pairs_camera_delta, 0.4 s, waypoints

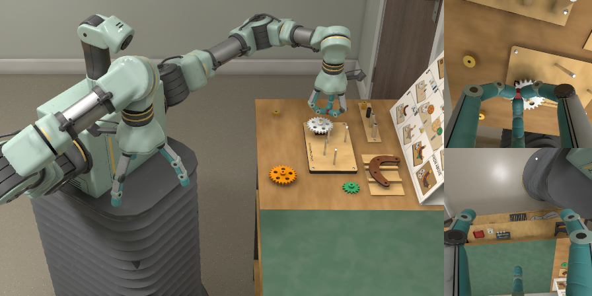R -156 60 1289, 1 78 63, 59 -51 63, 142, tips 0 -82 147, 71 41 147, -71 41 147. L 312 -103 1882, 1 78 63, 66 46 -59, 8, tips 0 12 132, 11 -6 132, -10 -6 132. Base. Camera 1163, -1 -78 -63

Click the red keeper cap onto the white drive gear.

R: position x=+0 y=+0 z=+0 rotation rx=+0.0 ry=+0.1 rz=-0.1 | L: position x=-24 y=+19 z=-17 rotation rx=-0.4 ry=-1.8 rz=-0.9 grip=-8 thumb thumb_x=+0 thumb_y=-11 thumb_z=-8 index index_x=-16 index_y=+9 index_z=-14 middle middle_x=+16 middle_y=+9 middle_z=-12 | base forward=+0 left=+0 turn_left=+0.0
